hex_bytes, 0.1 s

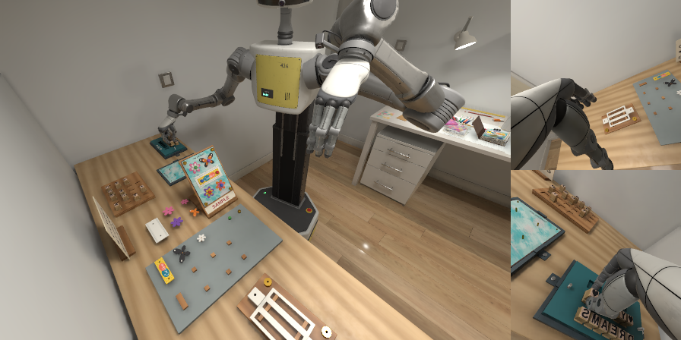R -538 649 1112, 0 100 1, -76 1 -65, 4, tips 16 36 134, 17 64 135, 7 49 67, -11 47 60. L 141 238 410, 0 100 0, 52 0 85, 104, tips 9 10 133, 25 -112 135, 7 -113 135, -11 -113 131. Base. Camera 712, -3 63 78, 100 4 0

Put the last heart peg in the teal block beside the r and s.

7F380480B800800800FFF800800800800800800800800800800800800800800800800800800000800800800800800800800800800800800800800800800
